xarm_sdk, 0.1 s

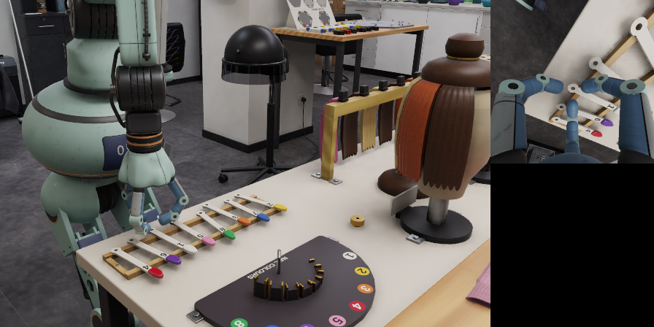R 350 -173 21, 0 0 -100, 100 3 0, 29, tips 0 -22 132, 19 11 133, -19 11 133. Base. Camera 995 -644 448, -62 70 -36, 75 67 1
arm.set_servo_cartesian([349.8, -173.2, 20.7, -179.8, 0.0, 91.5])
arm.set_gripper_position(171)
arm.move_thumb(0.0, -22.2, 132.3)
arm.move_index(19.3, 10.9, 132.7)
arm.move_middle(-19.4, 11.4, 133.0)
base.move(0.0, 0.0, 0.0)

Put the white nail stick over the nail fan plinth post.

arm.set_servo_cartesian([349.8, -173.3, 9.7, -179.8, 0.0, 91.1])
arm.set_gripper_position(168)
arm.move_thumb(0.0, -21.5, 132.2)
arm.move_index(19.2, 10.9, 132.8)
arm.move_middle(-19.9, 11.2, 132.7)
base.move(-0.1, 0.0, 0.0)
